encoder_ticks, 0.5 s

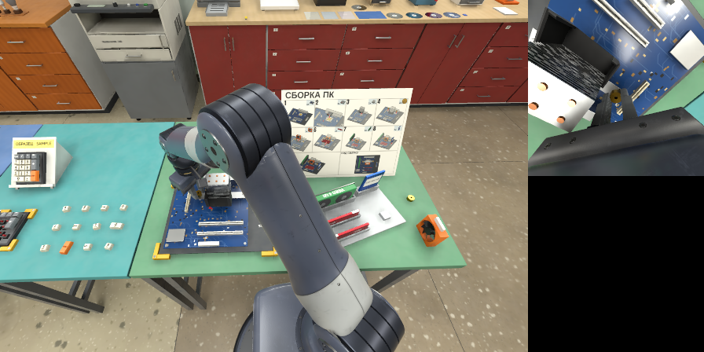R joints -44 49 72 0 58 168, 443 364 58, 0 0 -100, -83 57 0, 19. Torso joints 510. Base. Head 0 52. Camera 17 155 688, 62 0 -79, 0 -100 0
1553,2611,2869,2048,2713,3959,19,510,0,0,2048,2047,2639

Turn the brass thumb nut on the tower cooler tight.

1552,2610,2870,2047,2715,3888,29,510,0,0,2048,2046,2639
